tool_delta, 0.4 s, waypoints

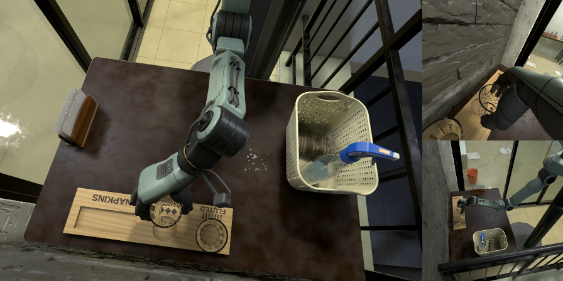R -70 566 41, 4 93 -37, -100 1 -9, 61, tips 20 14 148, 28 95 150, 5 94 150, -16 88 145. Base. Camera 1401, 6 93 36, 100 -6 0

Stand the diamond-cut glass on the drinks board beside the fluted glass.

R529515522498501504485t501516498i499490499m500495499r500500500 B500500499
